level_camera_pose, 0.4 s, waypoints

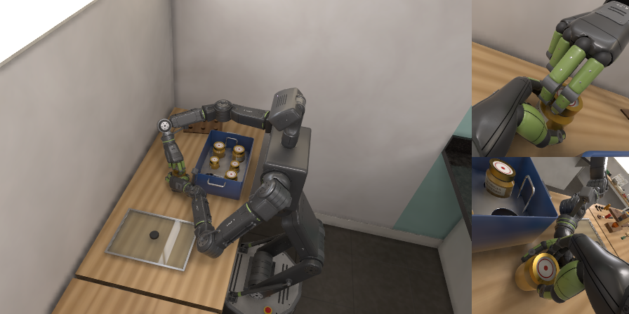R -176 1254 1256, 1 100 1, 52 0 -85, 51, tips 14 14 124, 24 82 125, 6 79 125, -10 40 64, -21 40 58. L -170 1307 1257, 0 44 90, 100 0 0, 61, tips 15 -9 124, 24 -85 125, 6 -86 125, -10 -43 56, -22 -42 51. Base. Camera 1348, 6 68 73, 100 -9 0
R456814564501600501552500415051t500500500i500500500m500500500r500500500l500500500 L457827564500544590600500500061t500500500i500500500m500500500r500500500l500500500 B500500500

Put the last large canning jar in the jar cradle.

R456814564501600501477501403036t504531493i498482497m500485496r500500495l501500497 L457827564500544590600499501047t502468494i499517498m500516497
